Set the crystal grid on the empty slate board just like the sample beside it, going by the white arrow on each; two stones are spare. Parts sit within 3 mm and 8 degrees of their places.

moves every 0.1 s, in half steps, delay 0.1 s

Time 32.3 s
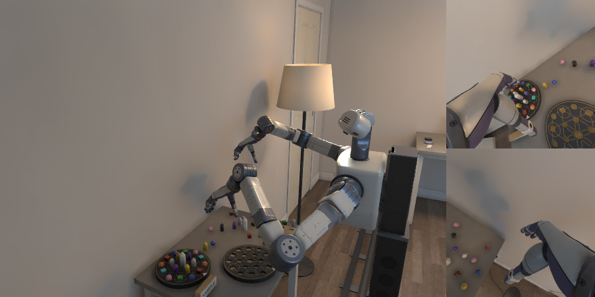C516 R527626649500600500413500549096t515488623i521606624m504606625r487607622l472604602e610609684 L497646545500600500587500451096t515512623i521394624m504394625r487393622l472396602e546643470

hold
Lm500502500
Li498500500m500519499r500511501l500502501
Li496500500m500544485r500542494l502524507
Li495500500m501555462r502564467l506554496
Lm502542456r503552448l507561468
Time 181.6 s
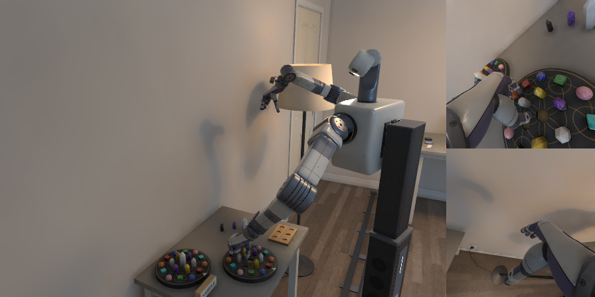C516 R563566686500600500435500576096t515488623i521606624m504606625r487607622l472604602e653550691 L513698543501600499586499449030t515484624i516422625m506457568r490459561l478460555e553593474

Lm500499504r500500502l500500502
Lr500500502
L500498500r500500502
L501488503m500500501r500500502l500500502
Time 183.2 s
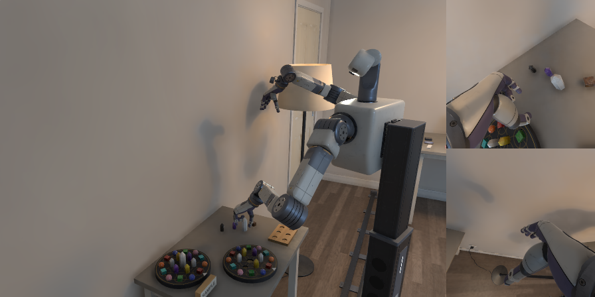C516 R563566686500600500435500576096t515488623i521606624m504606625r487607622l472604602e653549691 L520686589501600500594499465031t515485624i515421625m506456574r490460566l479461560e554621496

L516500608500488500500e509558609
L512500582499490502500
L508498556
L503500528502496501500
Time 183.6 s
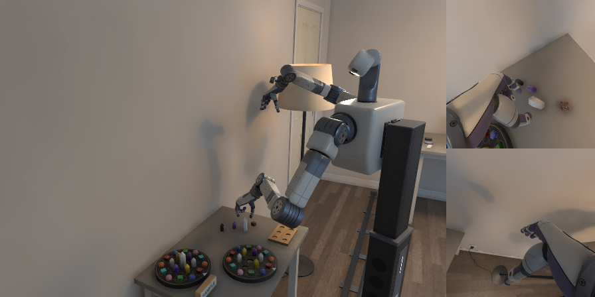C516 R563566686500600500435500576096t515488623i521606624m504606625r487607622l472604602e653549691 L523686608500600499596500472031t515485624i515421625m506456574r490460566l479461560e556633517

L500500509
hold
L500500500500500500500
L500500500
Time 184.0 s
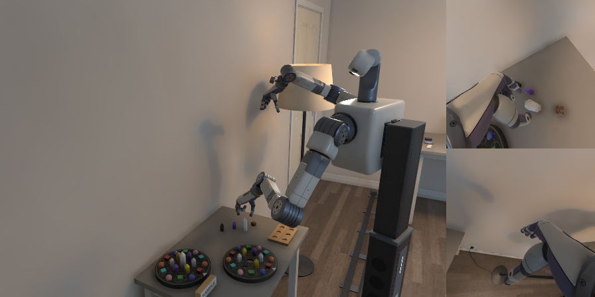C516 R563566686500600500435500576096t515488623i521606624m504606625r487607622l472604602e653549691 L523685610500600500596500473031t515485624i515421625m506456574r490460566l479461560e557635520

hold
L500508500t499491500i500509500
L499526497t499488500i500512500
L499542497i500512500
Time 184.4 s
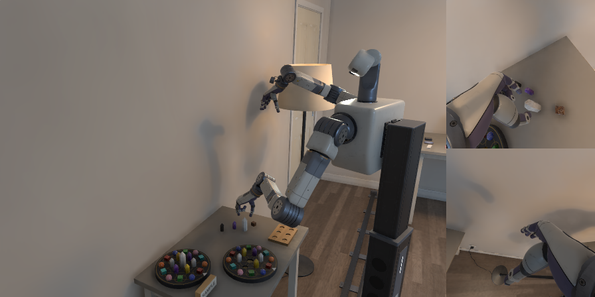C516 R563566686500600500435500576096t515488623i521606624m504606625r487607622l472604602e653550691 L523686610500600500596500473025t515481624i515426625m506456574r490460566l479461560e557635520

L499546497t500491500i500505500
L500538500t500498500i500505500
L500524500t500498500
Lt500501500i500501500
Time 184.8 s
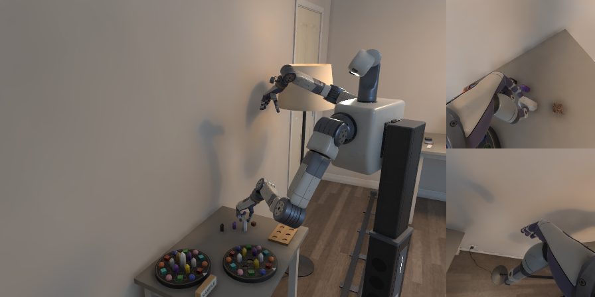C516 R563566686500600500435500576096t515488623i521606624m504606625r487607622l472604602e653550691 L523694610500600500596500473012t515472624i515434625m506456574r490460566l479461560e559636521

L501504498t501495499i501506498m500500499r500500499l500500499
Lt502489498i502510497m500500497r500500497l500500497
Lt501487497i502513496
Lm500500497r500500497
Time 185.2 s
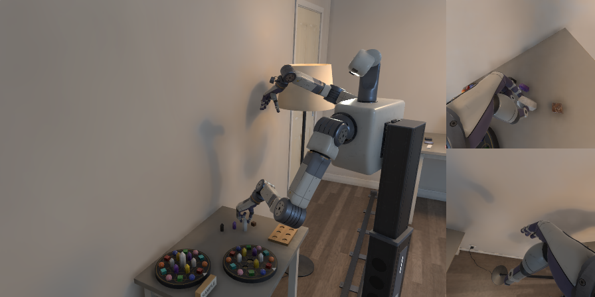C516 R563566686500600500435500576096t515488623i521606624m504606625r487607622l472604602e653550691 L523695610500600500596500473010t515471624i516436625m506456572r490460564l479461558e560636521

L500500500t501487496i502513496m500500497r500500497l501499498
L500490500m500500497l501499498
L500478500m500500497r500500497l501499498
L500458496m500500497r500500497l500500498
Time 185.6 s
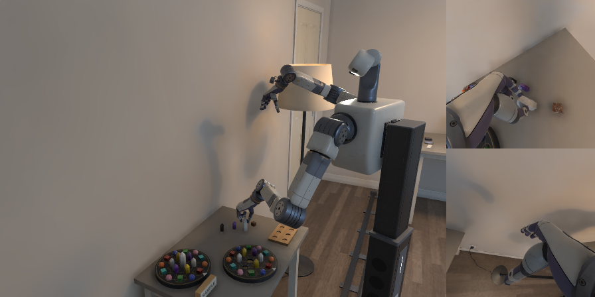C516 R563566686500600500435500576096t515488623i521606624m504606625r487607622l472604602e653550691 L523694610500600500596500473009t515470624i516437625m506456569r490460561l479460555e560636521

L500442489500502500500e480484480
L500434465500506500500t501488497m500500497r500499497l500500498
L501436437500510500500
L501452407500510500500m500500497l500499498
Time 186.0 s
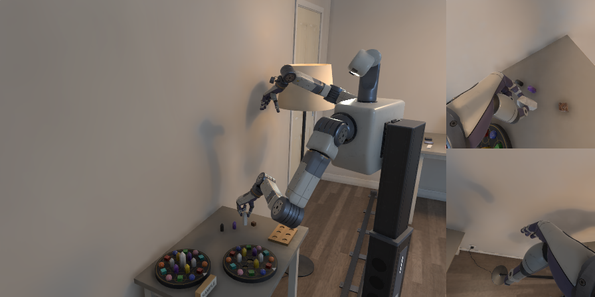C516 R563567686500600500435500576096t515488623i521606624m504606625r487607622l472604602e653550691 L523683606500600500596500471009t515470624i516437625m507456565r490459558l479460553e557633517

L502470390500512500500
L502486381500512500500m500499498r499499499
L502494381500512500500e483394384
L503498379500512500500
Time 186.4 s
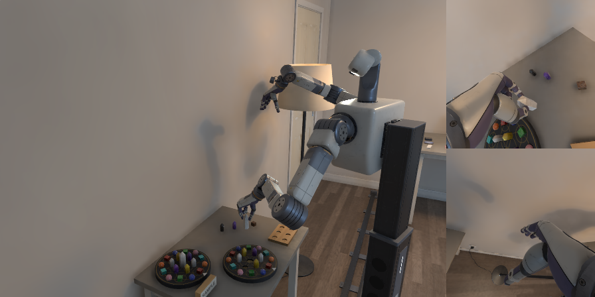C516 R563566686500600500435500576096t515488623i521606624m504606625r487607622l472604602e653550691 L524678585500600500593500464010t515471624i516437625m507455563r490458556l478459551e554621496

L504500382498512499500
L503500392498512499500
L501500407500510500500e467372460
L501500418500508500500e466384479
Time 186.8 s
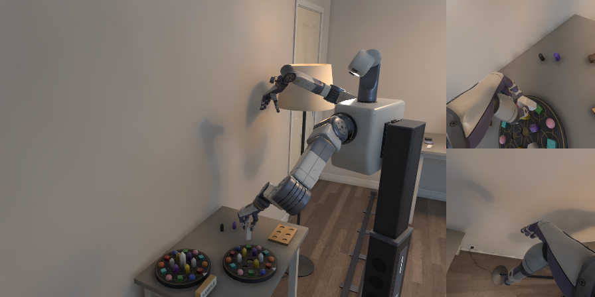C516 R563566686500600500435500576096t515488623i521606624m504606625r487607622l472604602e653550691 L524678563500600500590500456010t515471624i516437625m507455562r490458556l478459551e550597478

L503504423500508500500e488410477
L505508424498510499500e535452459
L505516428498510499500e574496450
L503530443e572522459
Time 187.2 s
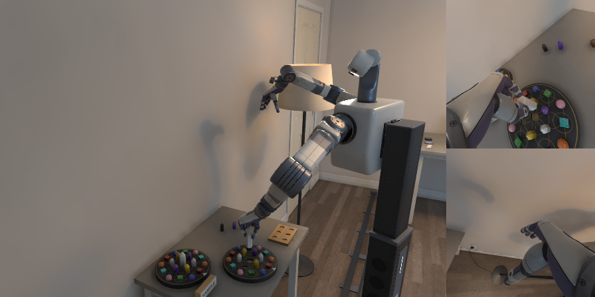C516 R563567686500600500435500576096t515488623i521606624m504606625r487607622l472604602e653550691 L524679549500600500587500451010t515471624i516437625m507455562r490458556l478459551e548579472

L502538466
L501540487500502500500
L498532499
L499522502
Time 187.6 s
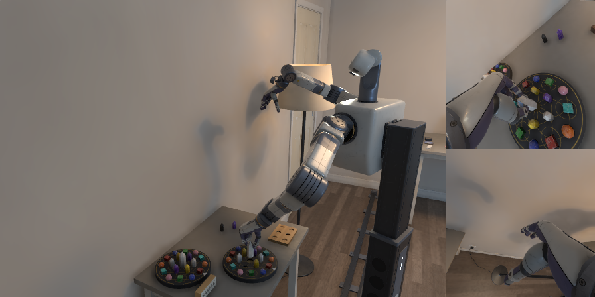C516 R564566686500600500435500576096t515488623i521606624m504606625r487607622l472604602e653550691 L525685543500600500586500449010t515471624i516437625m507455562r490458556l478459551e558584467

L500510500
hold
hold
hold
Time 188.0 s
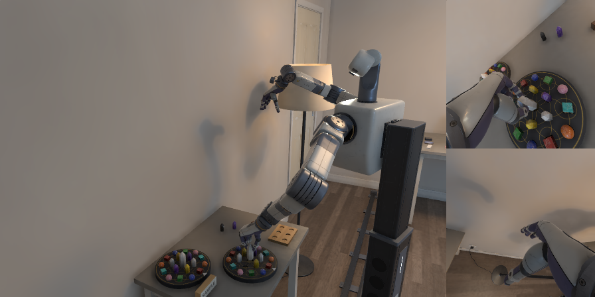C516 R564566686500600500435500576096t515488623i521606624m504606625r487607622l472604602e653550691 L525687543500600500586500449010t515471624i516437625m507455562r490458556l478459551e559586467

hold
L499506502500498500500
L499514502500496500500
L500520500
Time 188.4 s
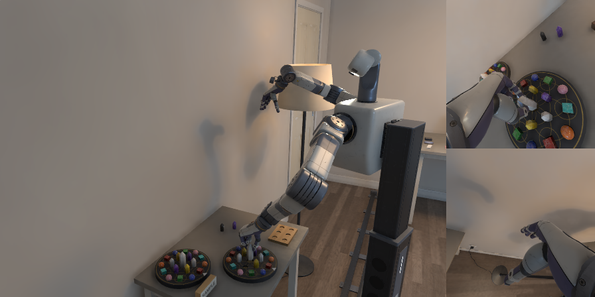C516 R563566686500600500435500576096t515488623i521606624m504606625r487607622l472604602e653550691 L525688543500600500586500449010t515471624i516437625m507455562r490458556l478459551e559587467

L498520499498498499500
L498516499
L499512502
L500506500
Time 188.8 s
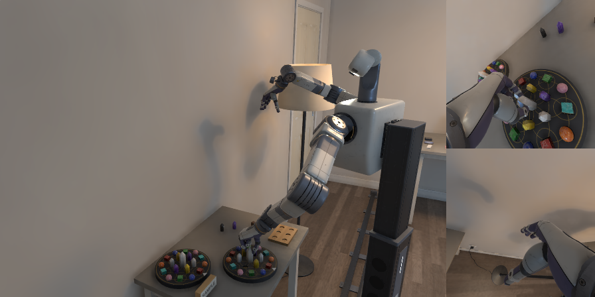C516 R563566686500600500435500576096t515488623i521606624m504606625r487607622l472604602e653550691 L524692543501600499587499450010t515471624i516437625m507455562r490458556l478459551e560591468

Lt502487496r500499499
hold
hold
Lt501490498i501509498
Lt500497499i500503499
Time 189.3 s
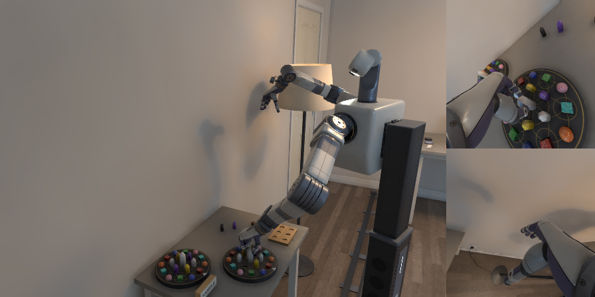C516 R563566686500600500435500576096t515488623i521606624m504606625r487607622l472604602e653550691 L524692543501600499587499450010t515471624i516437625m507455562r490457556l478459551e560591469

Lt500501500i500499500
Lt500503500i500497500
L500500500t500505500i500495500
Lt500511500i500489500m500501505r500501504l500500503
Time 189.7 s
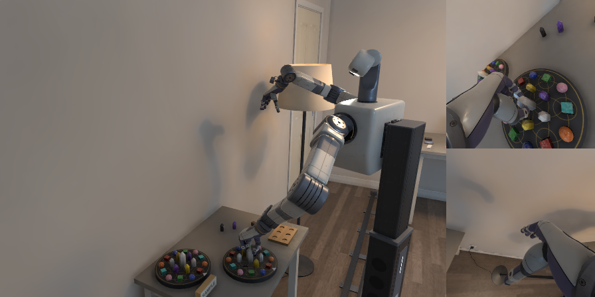C516 R563566686500600500435500576096t515488623i521606624m504606625r487607622l472604602e653550691 L524692543501600499587499450013t515473624i516434625m507455562r490457556l478459551e560591468

Lt500509500i500491500m500502507l500501503
Lm500502508r500502507l501503504
Lm500500506r500500504l501502504
Lm500499505r500500504l500500503
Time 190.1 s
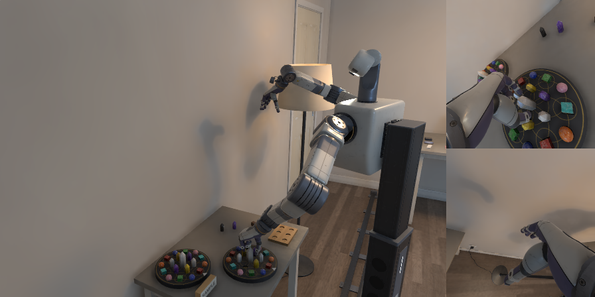C516 R563566686500600500435500576096t515488623i521606624m504606625r487607622l472604602e653550691 L524692543501600499587499450026t515482624i516425625m507457570r490459561l478461555e560591468

Li499500500r500500502l500500503
Lr500501503
L500496500r500500502
L501488498r500500502l501500501
L500476500
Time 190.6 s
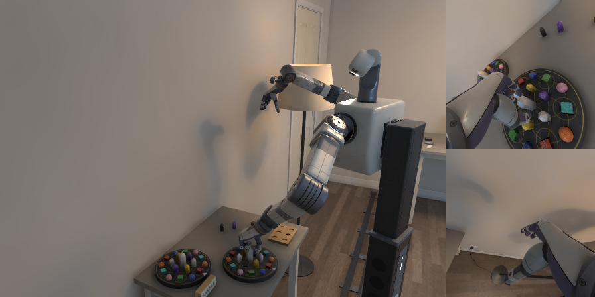C516 R563566686500600500435500576096t515488623i521606624m504606625r487607622l472604602e653550691 L524692543501600499587499450028t515483624i515424625m507456574r490460565l478461559e560591468

L500462500
L499454502e483456495
L499460508501498498500e480464500
L496472520500496500500e479486508
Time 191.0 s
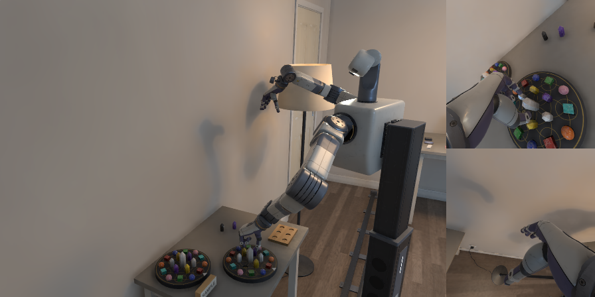C516 R563566686500600500435500576096t515488623i521606624m504606625r487607622l472604602e653550691 L524686543501600499587499450028t515483624i515424625m507456574r490460566l479461559e558585467

L492488544500492500500e473518521
L487496571500490500500e472550534
L481498594500488500500e492592542
L478500606500486500500e505616553
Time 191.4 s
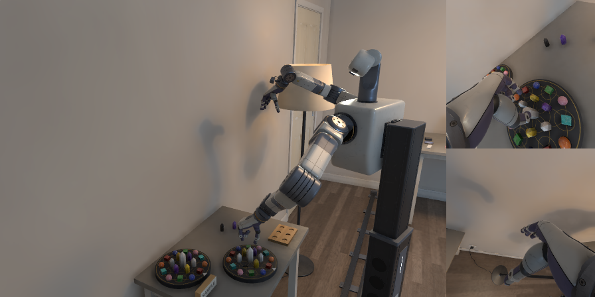C516 R564566686500600500435500576096t515488623i521606624m504606625r487607622l472604602e653550691 L523682551501600500589499454028t515483624i515424625m507456574r490460566l479461559e554587471

L480500616502486501500
L478500621502486501500
L477498623500486500500
L475498622500486500500
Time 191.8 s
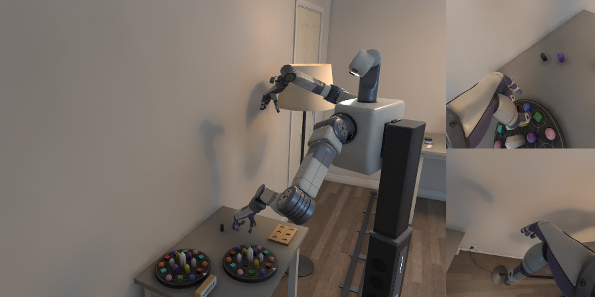C516 R563566686500600500435500576096t515488623i521606624m504606625r487607622l472604602e653550691 L519682572501600500593499463028t515483624i515424625m507456574r490460566l479461559e555610483

L476504620502486501500
L477514619501486503500
L479528618499486502500e502564630
L479540613499486502500e503550628
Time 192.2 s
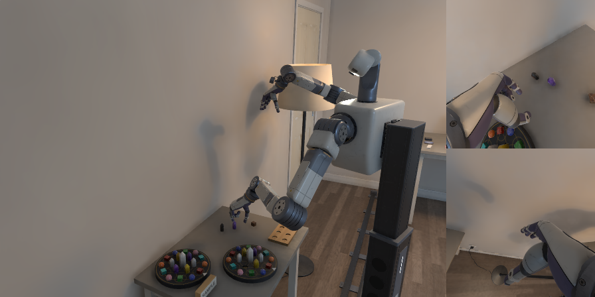C516 R563566686500600500435500576096t515488623i521606624m504606625r487607622l472604602e653550691 L515683595501600500596499472028t515483624i515424625m507456574r490459566l479461559e555628506

L483544593502488501500
L488538567502490501500
L493526536
L496514514
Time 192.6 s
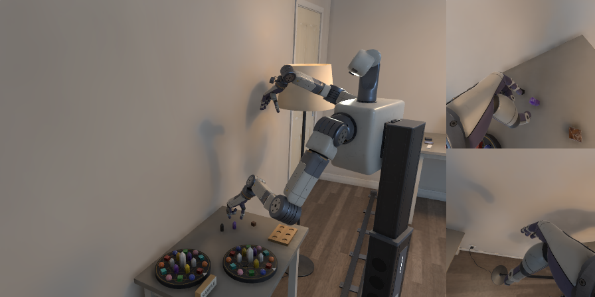C516 R563567686500600500435500576096t515488623i521606624m504606625r487607622l472604602e653550691 L511691613500600500598500480028t515483624i515424625m507456574r490459566l479461559e557636527

hold
hold
hold
hold
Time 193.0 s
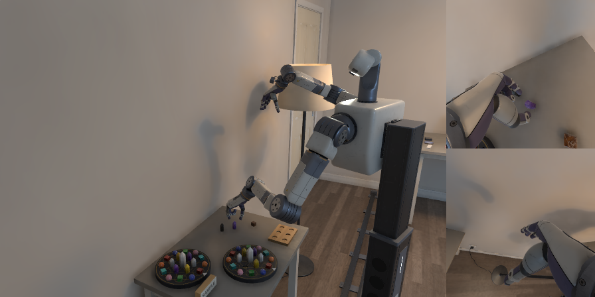C516 R563566686500600500435500576096t515488623i521606624m504606625r487607622l472604602e653550691 L511693615500600500598500481028t515483624i515424625m507456574r490459566l479461559e557637530

L498518499t500490500i500510500
L497534497t500488500i500511500
L499542497500502500500t500489500i501511500
L499536497t500491500i500505500
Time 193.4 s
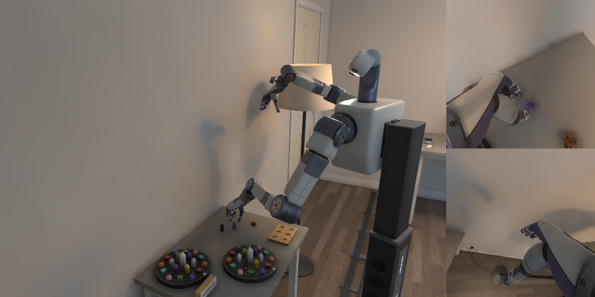C516 R563566686500600500435500576096t515488623i521606624m504606625r487607622l472604602e653550691 L510697615500600500598500481014t515474624i515433625m507456574r490459566l479461559e558637530

L500524500t500498500i501504500
L500512500t500498500i500504500
L500504500i500502500
Lt501494498i501506498m500500499r500500498l500500499
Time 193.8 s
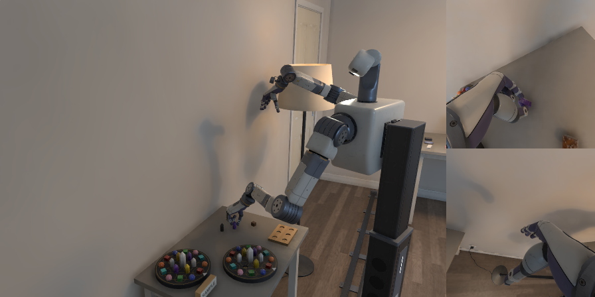C516 R563566686500600500435500576096t515488623i521606624m504606625r487607622l472604602e653550691 L510701615500600500598500480007t515469624i515438625m507456574r490460566l479461559e559638531

Lt501489497i502511496m500500497r500500497l500500497
Lt501487496i502512496
Li502512496m500500497r500500497l501500497
L500492500m500500497r500500497l501499498
L500480500m500500497l501499498
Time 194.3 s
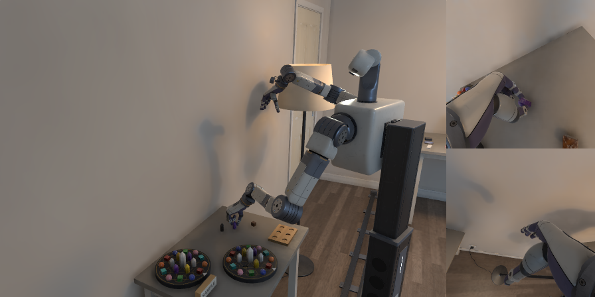C516 R563566686500600500435500576096t515488623i521606624m504606625r487607622l472604602e653550691 L510701615500600500598500480005t515468624i516440625m507456571r490460563l479461556e559638531

L500460500m500500497r500500497l500500498
L500440500e482488490
L501424498m500500497r500499497l500500498
L500414496
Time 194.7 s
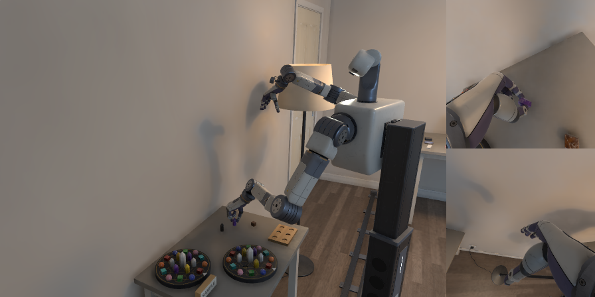C516 R563566686500600500435500576096t515488623i521606624m504606625r487607622l472604602e653550691 L511695614500600500598500480005t515468624i516440625m507456568r490460560l479461554e557637529

L501418478498504499500m500500497r500499498l500499498
L505428454500506500500
L508450423500510500500m500499498r499499498l500499499
L510470397500512500500
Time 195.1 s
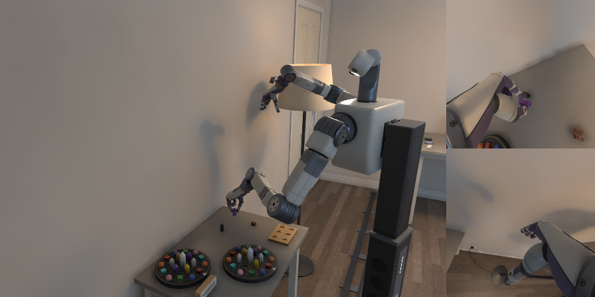C516 R563567686500600500435500576096t515488623i521606624m504606625r487607622l472604602e653550691 L511679611500600500598500478005t515468624i516440625m507456564r490459557l479460552e554633523

L512488383498514499500e493440370
L514496377500514500500
L512500378500512500500
L512500378501512498500
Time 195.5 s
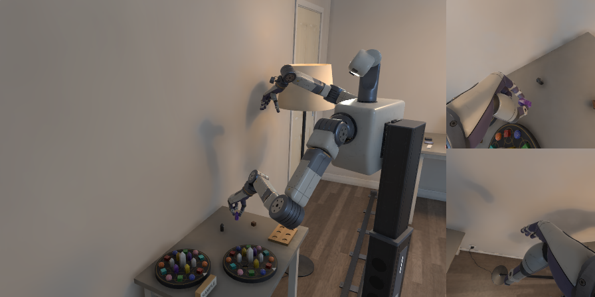C516 R563566686500600500435500576096t515488623i521606624m504606625r487607622l472604602e653550691 L513675590499600500595501470005t515468624i516440625m507455563r490458556l478459551e553623500

L512500383498512499500
L511500389500512500500e493376412
L513502395500512500500
L513502401501512498500e527406433
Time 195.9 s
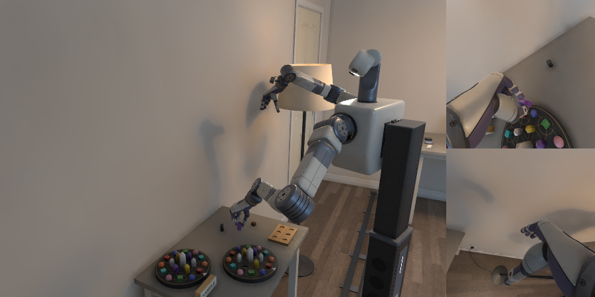C516 R563566686500600500435500576096t515488623i521606624m504606625r487607622l472604602e653550691 L515675567499600500593501462005t515468624i516440625m507455563r490458556l478459551e553602479

L513502401499512497500e569448436
L513508395498512499500e602476437
L513518390497512501500e614488443
L511536404499510502500e598506464
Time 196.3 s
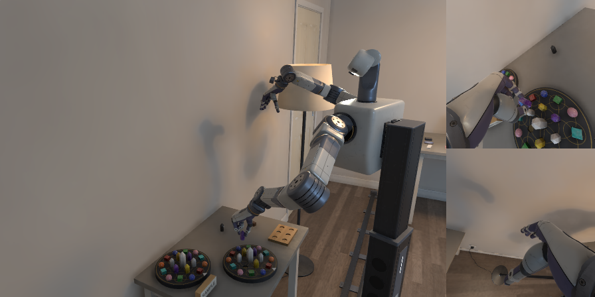C516 R563567686500600500435500576096t515488623i521606624m504606625r487607622l472604602e653550691 L517675548501600500589500454005t515468624i516440625m507455563r490458556l478459551e563589466

L507552429500508500500e563516486
L503562462e530528502
L500564485
L499556497
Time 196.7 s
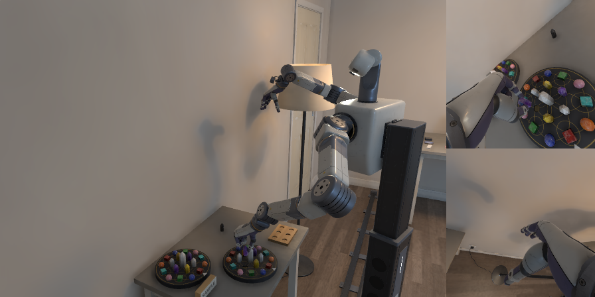C516 R564566686500600500435500576096t515488623i521606624m504606625r487607622l472604602e653549691 L519684533500600500586500449005t515468624i516440625m507455563r490458556l478459551e577591462

L502542501
L502526501
L502514501
L499506502
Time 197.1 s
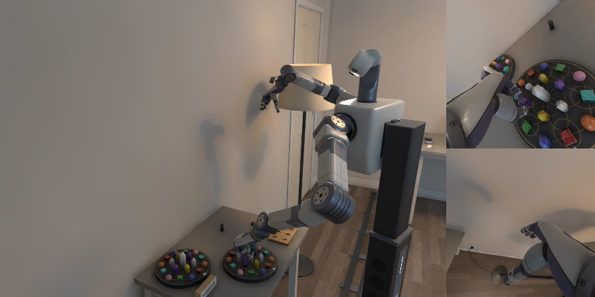C516 R563566686500600500435500576096t515488623i521606624m504606625r487607622l472604602e653550691 L519693533500600500586500449005t515468624i516440625m507455563r490458556l478459551e578598464

Lt502488496m500500499r500499499l500499500
hold
hold
L500506500
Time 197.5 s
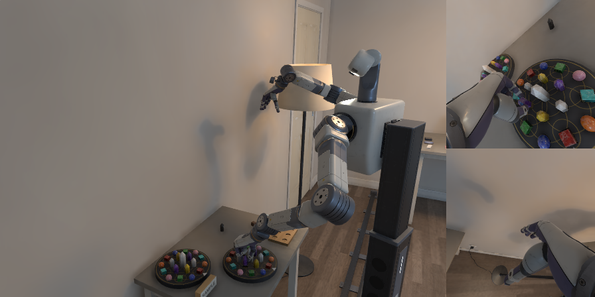C516 R563566686500600500435500576096t515488623i521606624m504606625r487607622l472604602e653550691 L519694533500600500586500449005t516467623i516440625m507455563r490457556l478458551e578598465

L500514500499498502500
L500520500
L500520500
L498516499
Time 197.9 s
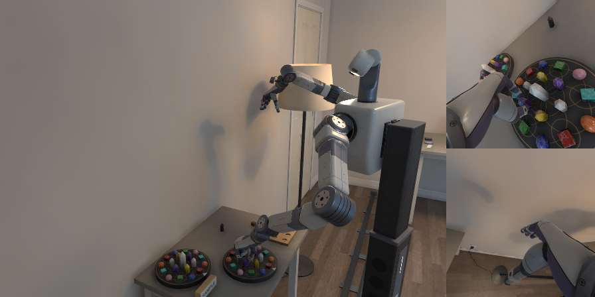C516 R563566686500600500435500576096t515488623i521606624m504606625r487607622l472604602e653550691 L519696533499600500587500450005t516467623i516440625m507455562r490457556l478458551e579601465

L500512500
hold
L501502498
hold
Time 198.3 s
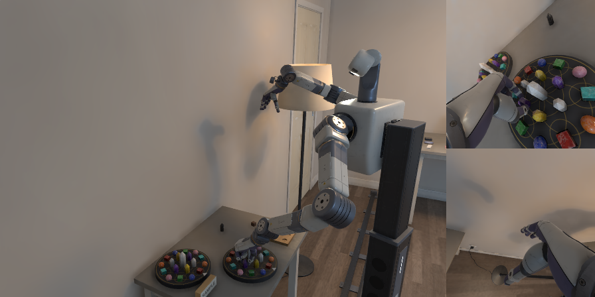C516 R563566686500600500435500576096t515488623i521606624m504606625r487607622l472604602e653550691 L519698533499600500587501450005t516467623i516440625m507455562r490457556l478458551e580603466

hold
hold
Lt501494498i501506498
L500498500t500499500i500501500
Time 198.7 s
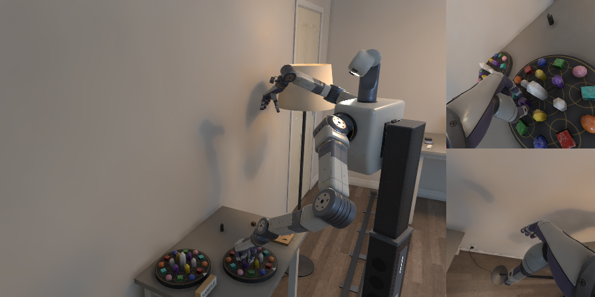C516 R563566686500600500435500576096t515488623i521606624m504606625r487607622l472604602e653550691 L519698533499600500587501450005t516467623i516440625m507455562r490457556l478458551e580603466

Lt500502500i500498500
Lt500504500i500496500
Lt500511500i500489500m500500502r500501502l500501501
Lt500523500i500476500m500501506r501503503l501502505
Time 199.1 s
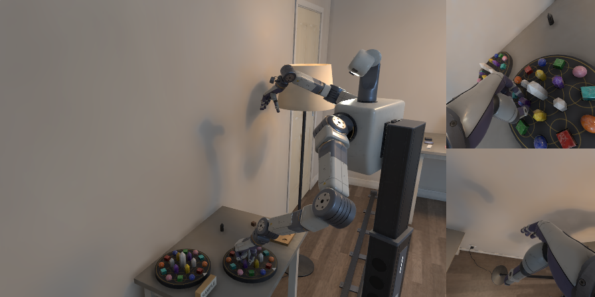C516 R563566686500600500435500576096t515488623i521606624m504606625r487607622l472604602e653550691 L519698533499600500587500450009t516470624i516437625m507455562r490457556l478458551e580602466

Lt499532501i499468501m499500507r500502506l500501503
Lt500533499i500468499m499500506r500501504l501501506
Li500480498m500500505l501501504
Lm500501504r500500502
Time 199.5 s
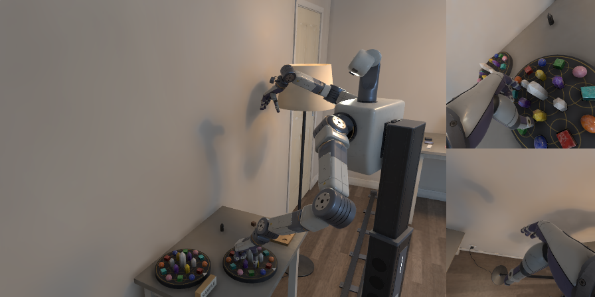C516 R563566686500600500435500576096t515488623i521606624m504606625r487607622l472604602e653550691 L519698533499600500587501450057t515502625i515403626m506455569r490460561l478460555e580602466

Lm500501503r500500502
Lm500501502r500500502l500500501
Lr500500502l500500501
Lr500500502
Lr500500502
hold
